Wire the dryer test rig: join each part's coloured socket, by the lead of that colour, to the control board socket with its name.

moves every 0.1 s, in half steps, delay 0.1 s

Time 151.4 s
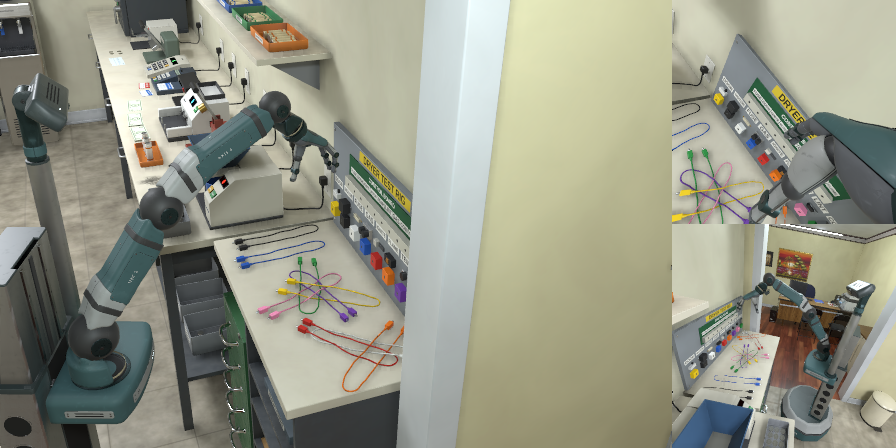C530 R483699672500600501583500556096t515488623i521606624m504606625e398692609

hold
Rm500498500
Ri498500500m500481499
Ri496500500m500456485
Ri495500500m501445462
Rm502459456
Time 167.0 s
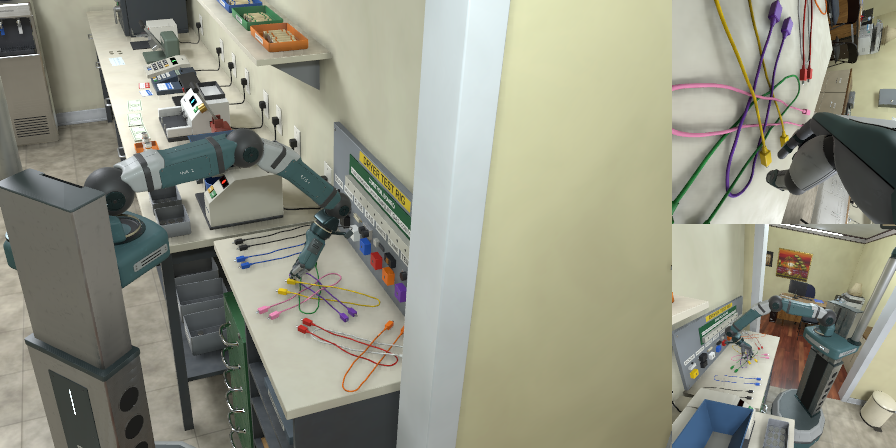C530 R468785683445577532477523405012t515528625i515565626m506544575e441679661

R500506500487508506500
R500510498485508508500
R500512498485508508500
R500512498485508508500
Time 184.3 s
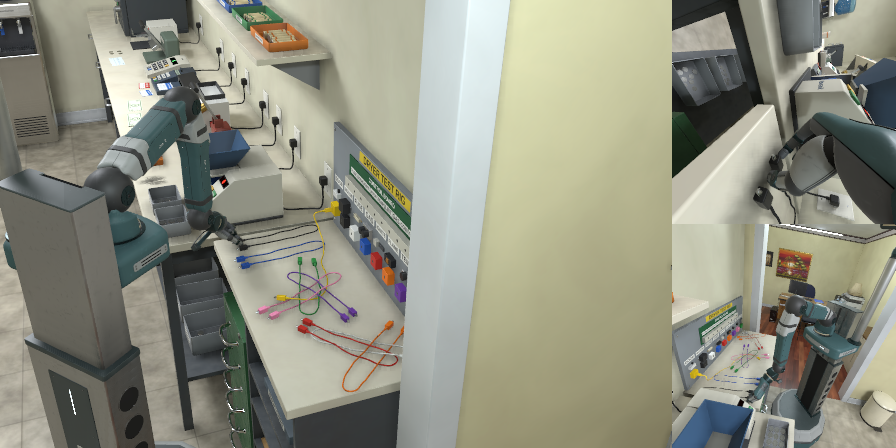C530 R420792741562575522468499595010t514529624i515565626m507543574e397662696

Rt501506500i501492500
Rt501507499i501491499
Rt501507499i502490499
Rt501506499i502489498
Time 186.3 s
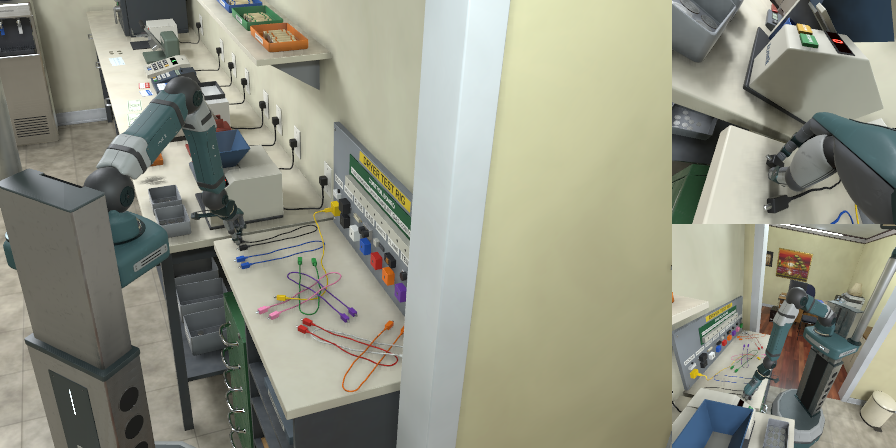C530 R421791741513599497527499596003t515533625i516558626m507543571e400654692

R508504497508536523500
R505504495509536523500
R505504495511536523500
R505504495513536522500
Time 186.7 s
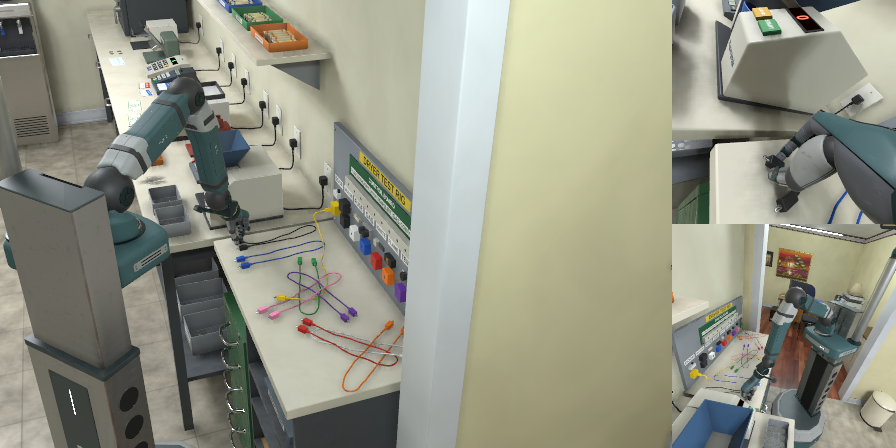C530 R421791741496600503551499586003t515532625i516558626m507543571e401654691

R505504495515536522500
R505504493517536520500
R505504493519534519500
R503506493521534519500
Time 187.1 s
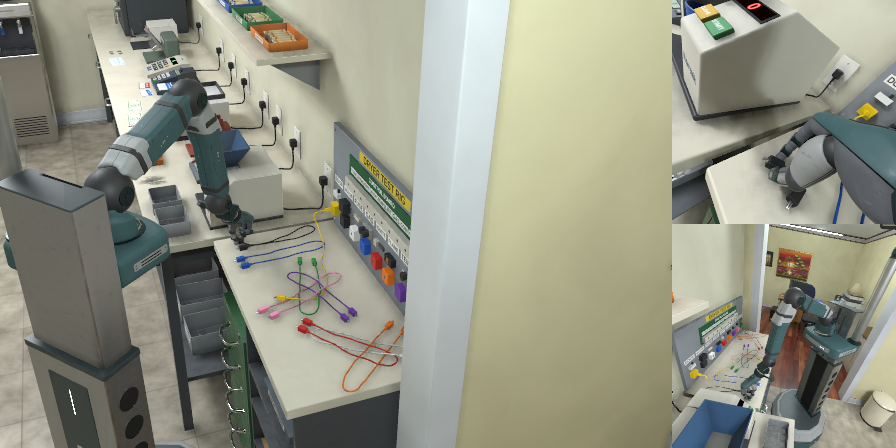C530 R422791741483597518571499570003t514533624i516558626m507543571e403656691

R501506494523534519500
R501508492525532518500
R501508492527530518500
R501508492529528516500
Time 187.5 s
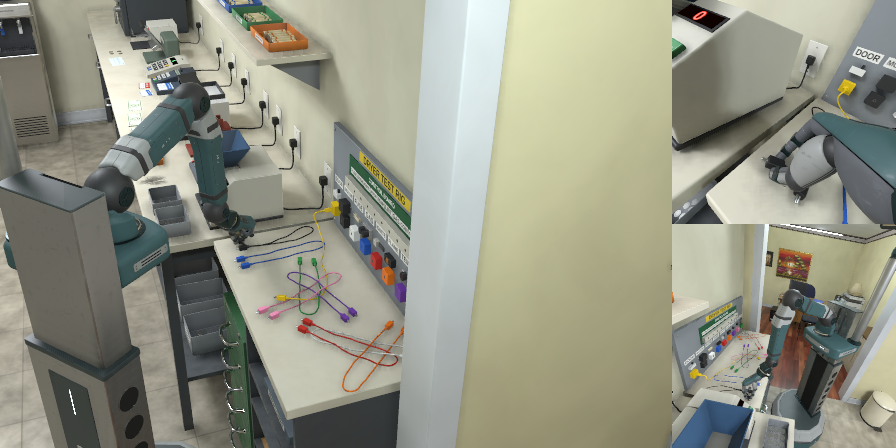C530 R422791740478591536584499554003t514533624i516558626m507543571e404658691

R501510494531526516500
R499510494533524515500
R499510494530522514500
R501508494528516510500
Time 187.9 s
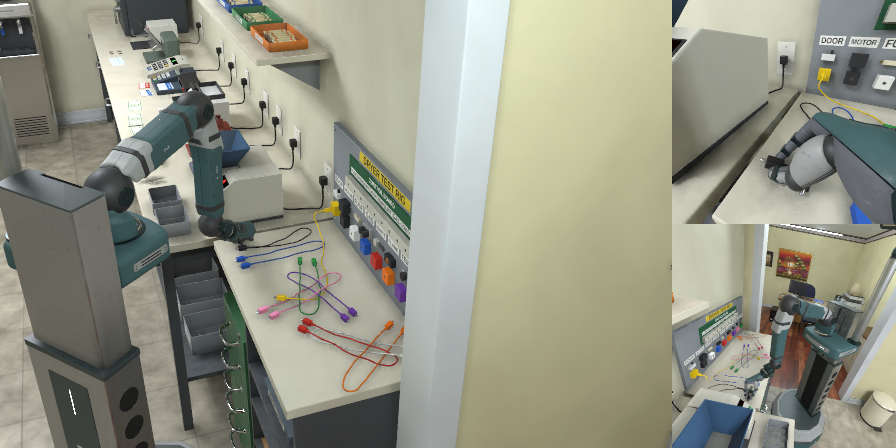C530 R422791740478576561594500534003t516533624i516559626m507543571e406667693

R501508496523512507500
R500506498517508506500
hold
R500504500502502502500
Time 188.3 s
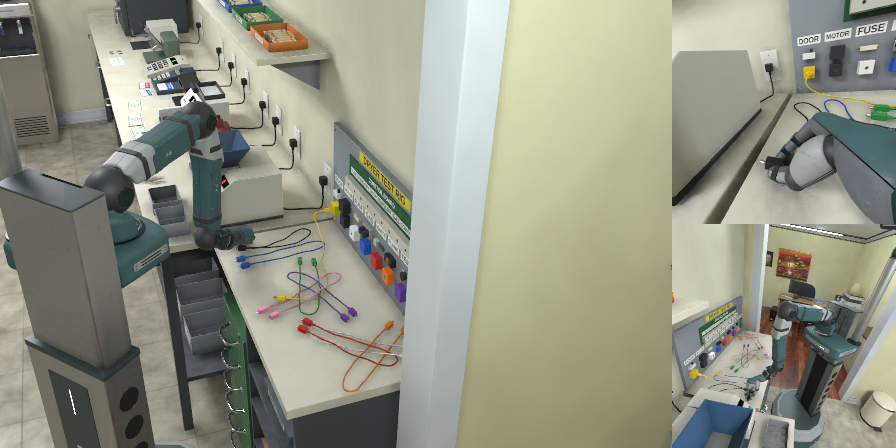C530 R422792740480565574596500527003t516533624i516559626m507543571e407672694

hold
hold
hold
Rt501511497i501490497
R502500500t502519493i503482493m500500498
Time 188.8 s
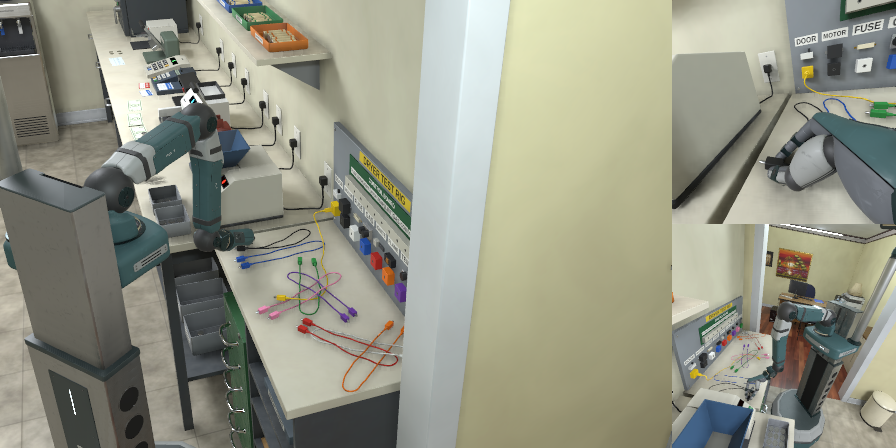C530 R422792740480564574596500526003t516533624i516558626m507543571e407672694

R502486500t503528489i505473488m500500497
R504464499500502502500m500500497
R514444498501508510500t502520493i503480492m500500497
R528432496503518522500t501512496i502487495m500500497
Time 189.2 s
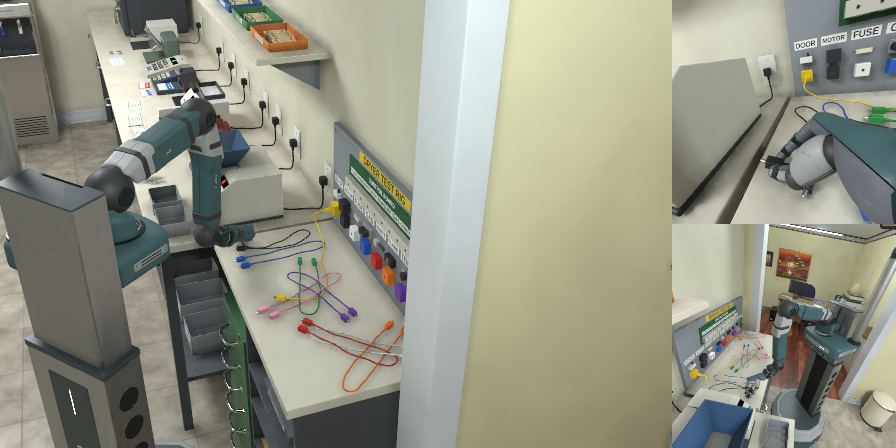C530 R423785739480563575597503524001t516535624i516558626m507544567e407665692

R540440494503526532500m500500497
R548452495503532536500m500500497
R554464494504534538500i502486496m500501498
R557472491503536536500t501514495i503485495m500501498
